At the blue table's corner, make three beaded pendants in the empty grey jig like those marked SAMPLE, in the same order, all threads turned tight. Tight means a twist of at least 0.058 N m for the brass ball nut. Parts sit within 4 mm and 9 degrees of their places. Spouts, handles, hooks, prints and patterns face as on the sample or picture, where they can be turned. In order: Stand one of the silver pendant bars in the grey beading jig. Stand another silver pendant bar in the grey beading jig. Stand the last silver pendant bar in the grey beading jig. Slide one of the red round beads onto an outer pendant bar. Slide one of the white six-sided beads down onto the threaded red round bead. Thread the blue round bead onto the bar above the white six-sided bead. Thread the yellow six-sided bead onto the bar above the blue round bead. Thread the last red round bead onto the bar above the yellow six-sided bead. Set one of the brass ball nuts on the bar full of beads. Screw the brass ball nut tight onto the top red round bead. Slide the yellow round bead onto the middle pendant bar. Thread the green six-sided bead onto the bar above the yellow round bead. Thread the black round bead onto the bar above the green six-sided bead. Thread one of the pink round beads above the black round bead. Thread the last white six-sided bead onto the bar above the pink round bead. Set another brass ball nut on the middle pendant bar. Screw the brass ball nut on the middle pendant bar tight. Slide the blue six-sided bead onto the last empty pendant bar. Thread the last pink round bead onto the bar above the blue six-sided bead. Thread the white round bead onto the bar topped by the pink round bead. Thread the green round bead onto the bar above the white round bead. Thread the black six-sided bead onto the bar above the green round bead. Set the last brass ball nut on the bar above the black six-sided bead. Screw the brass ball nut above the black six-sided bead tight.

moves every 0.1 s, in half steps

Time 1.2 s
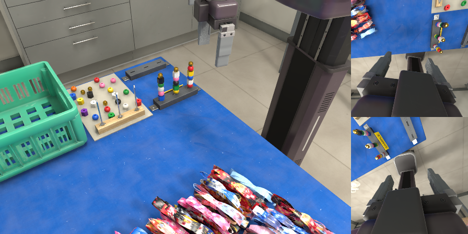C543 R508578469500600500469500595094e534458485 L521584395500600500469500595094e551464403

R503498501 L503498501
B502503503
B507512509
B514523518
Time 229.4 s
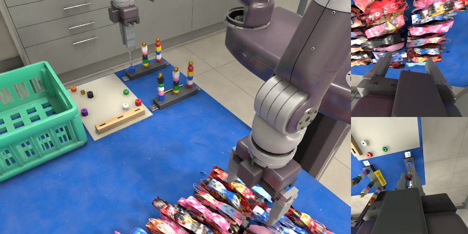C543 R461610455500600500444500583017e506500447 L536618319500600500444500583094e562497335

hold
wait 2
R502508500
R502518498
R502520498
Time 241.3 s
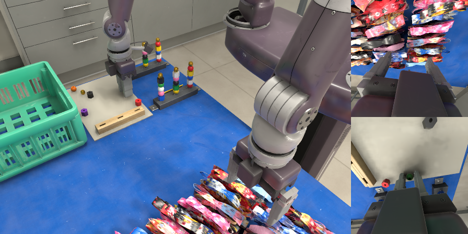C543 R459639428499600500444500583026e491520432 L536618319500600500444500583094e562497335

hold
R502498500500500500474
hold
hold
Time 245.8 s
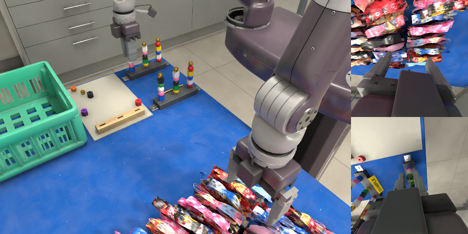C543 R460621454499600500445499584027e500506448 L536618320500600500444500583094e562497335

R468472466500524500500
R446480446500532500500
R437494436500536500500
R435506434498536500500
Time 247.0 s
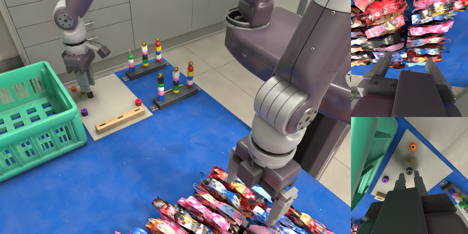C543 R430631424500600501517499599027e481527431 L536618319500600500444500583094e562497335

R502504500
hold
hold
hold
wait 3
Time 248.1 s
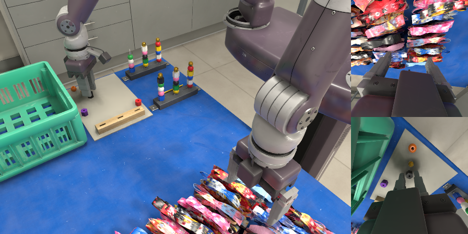C543 R430636425500600500518500598027e480530431 L536618319500600500444500583094e562497335

R504516500
R502510500
hold
hold
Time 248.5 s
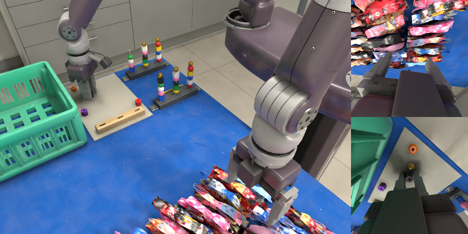C543 R430639425500600500518500598027e479533431 L536618319500600500444500583094e562497335

R502496500500500500474
hold
hold
hold
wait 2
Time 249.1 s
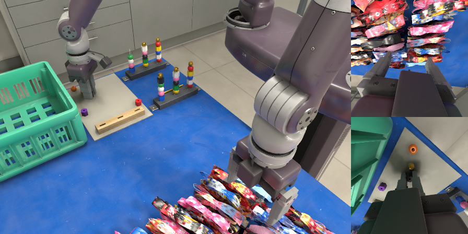C543 R430639425500600500518500598017e479533431 L536618319500600500444500583094e562497335

R509484507500498500500
R519468515500494498500
R534452530500490496500
R547440545498486494500
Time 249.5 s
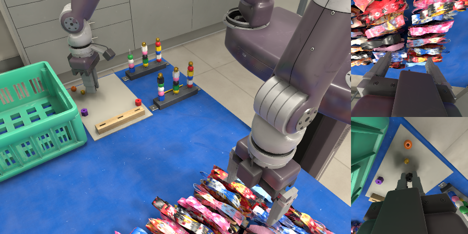C543 R434633428501600500514500599017e482526433 L536618319500600500444500583094e562497335

R556436554497484492500
R560436556499484492500
R562438558499484492500
R562440560499484490500
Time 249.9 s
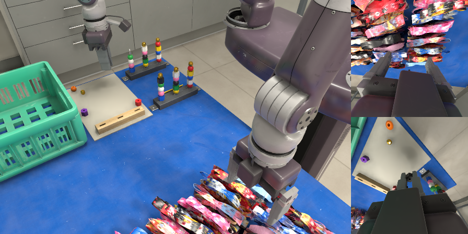C543 R446619440505600498502502600017e491512440 L536618319500600500444500583094e562497335

R562446560499484490500
R560452558499484492500
R549468547499484492500
R536486533499486492500
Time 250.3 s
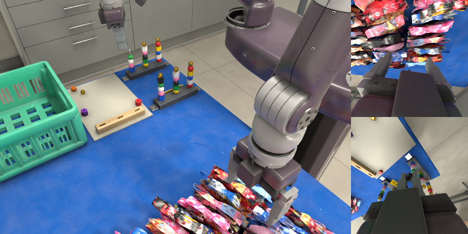C543 R458610452511599498490503599017e500503446 L536618320500600500444500583094e562497335

R521500519500490494500
R508506505500494496500
R504504500
R502500500
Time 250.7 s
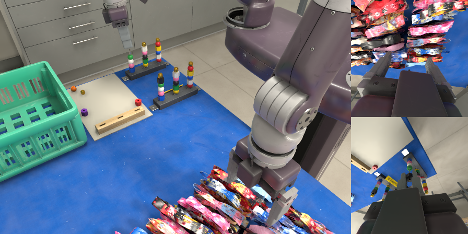C543 R460610455514599498485504599017e499503448 L536618319500600500444500583094e562497335

hold
hold
hold
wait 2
R504500500
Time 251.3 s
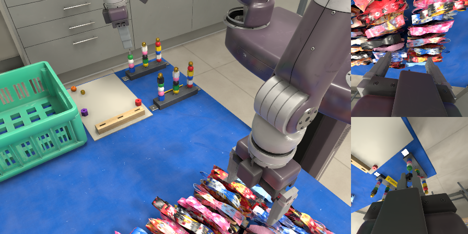C543 R460611455514599498485504599017e499503448 L536618319500600500444500583094e562497335

R504506500
R504508500
R502508500
R500508500
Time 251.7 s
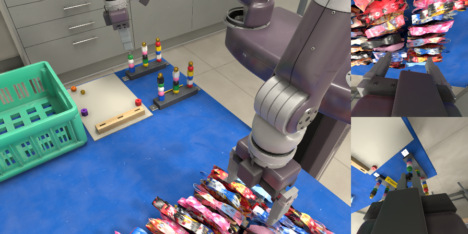C543 R461612455514599498485504599017e499504448 L536618319500600500444500583094e562497335

R498506500
R498506500
R500504500
R500504500e504508500 Le498500500
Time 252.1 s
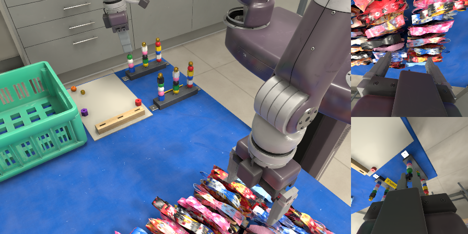C543 R460614455514599498485504599017e497506448 L536618319500600500444500583094e562497335

R502504500500500504500
R504504500500500506500
hold
hold
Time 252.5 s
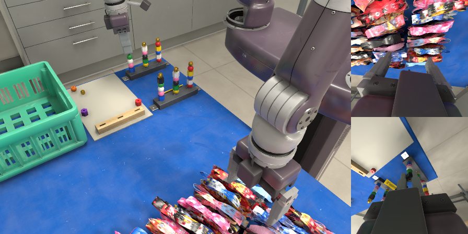C543 R460615455511599498484503599017e499506448 L536618319500600500444500583094e562497335

hold
R504502498500500506500
R506508498501500514500
R506510500503500518500
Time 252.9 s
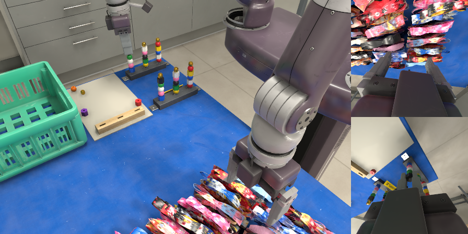C543 R460617455507600499484502599017e500506448 L536618319500600500444500583094e562497335

R506508500503500516500
R504504500
R502500500500500502510
R502500500500500500509
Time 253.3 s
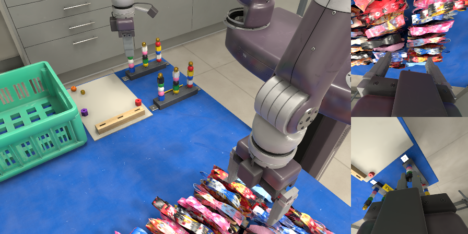C543 R461618455500600500484500599017e502505447 L536618319500600500444500583094e562497335

hold
hold
hold
hold
R502480500500500500496
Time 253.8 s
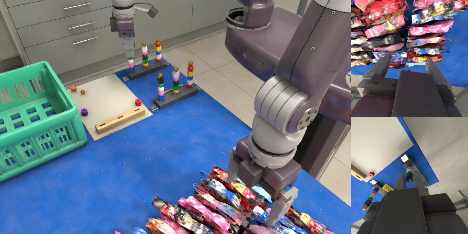C543 R461618455500600500484500599026e502505447 L536618319500600500444500583094e562497335

R502460500
R504438500
R502426498500498500500
R489446491
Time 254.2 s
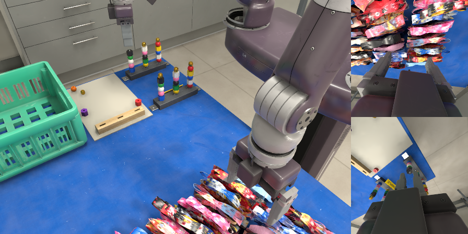C543 R461606455499600500484499599022e508498446 L536618319500600500444500583094e562497335

R474480480
R451512465500498500500
R435534455
R428544449
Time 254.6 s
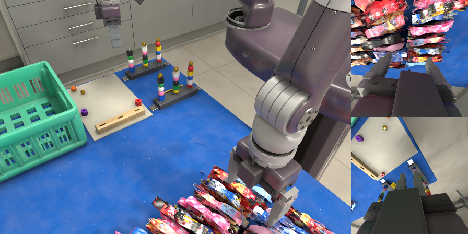C543 R451607447500600501483499598022e501502443 L536618319500600500444500583094e562497335

R428550449498498502500
R430552449
R432554451
R434556453500498502500
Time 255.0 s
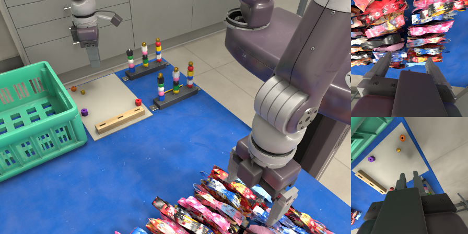C543 R434619436500600500482500598022e487517438 L536618319500600500444500583094e562497335

R439558456
R456550467
R472538478498498502500
R487524491
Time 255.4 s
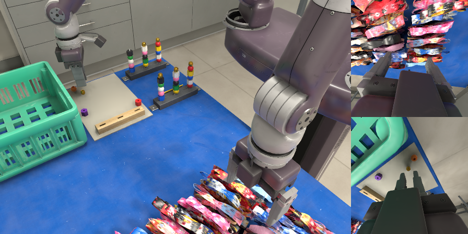C543 R424630429501600500480500598022e479531433 L536618319500600500444500583094e562497335

R498512498
R502504500
R504502500500500502500
hold
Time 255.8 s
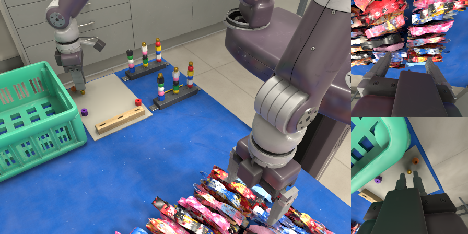C543 R424632428500600500480500598022e479532433 L536618319500600500444500583094e562497335

hold
hold
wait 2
R500508498
R500518498
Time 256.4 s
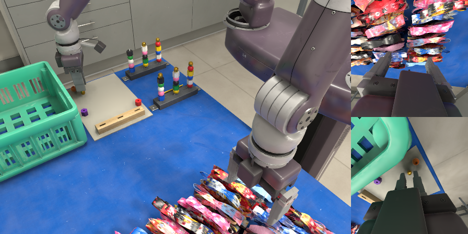C543 R423634428500600500480500598022e478533433 L536618319500600500444500583094e562497335

R500524500
R502522500
R502516500
R502508500
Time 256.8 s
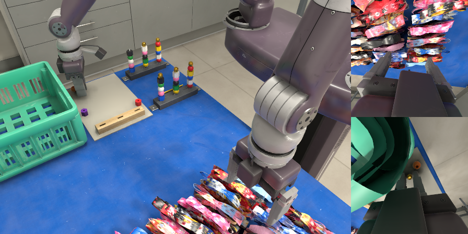C543 R423638428500600500480500598022e477537433 L536618319500600500444500583094e562497335

hold
hold
R504498500500500500478
hold
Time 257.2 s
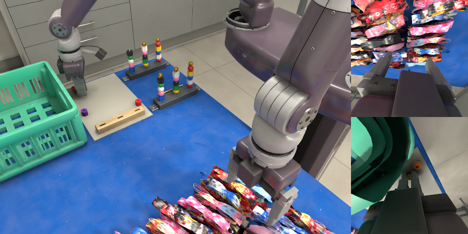C543 R423639428500600500480500598013e477537433 L536618319500600500444500583094e562497335

R502498500
hold
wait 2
R508486503500496500500
R517474509500488500500
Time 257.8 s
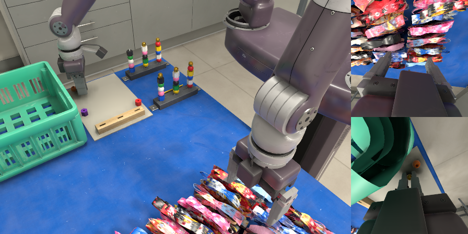C543 R424637429500600500478500597013e477536433 L536618319500600500444500583094e562497335

R534458522500478500500
R550446532500472500500
R559442538500468500500
R563442542500466498500
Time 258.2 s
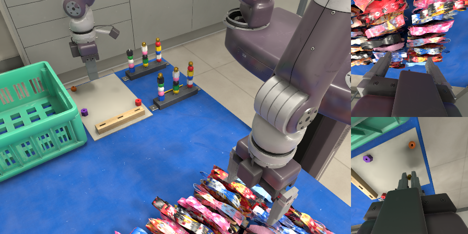C543 R434626436498600499457500590013e484523437 L536618320500600500444500583094e562497335

R563444544502466498500
R563448542502466498500
R567450543500466498500
R567450545500466498500
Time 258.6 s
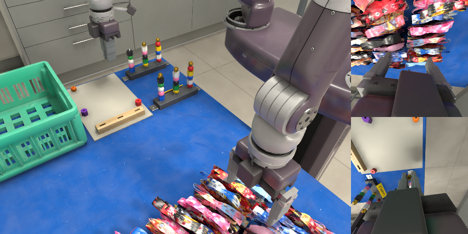C543 R448615446498600499435500576013e495509442 L536618319500600500444500583094e562497335

R565456543502466498500
R561464542502466498500
R548478531500468498500
R531492520500472500500
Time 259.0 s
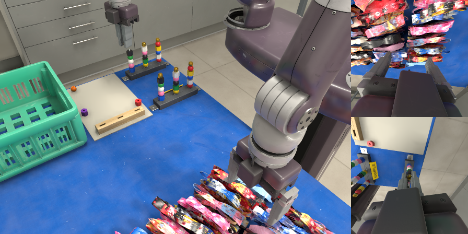C543 R459609453499600499418499558013e505500446 L536618319500600500444500583094e562497335

R515504511502480500500
R506508504502490500500
R502504500500496500500
hold
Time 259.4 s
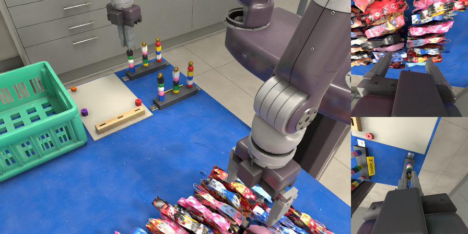C543 R460610454499600500414499551013e506500447 L536618319500600500444500583094e562497335

hold
hold
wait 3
R504500502
R506504502
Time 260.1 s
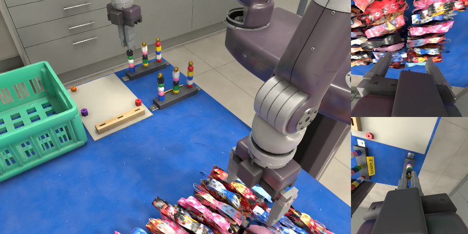C543 R461611454499600500414499551013e506501447 L536618319500600500444500583094e562497335

R506508502
R502508500
R502508500
R502506500
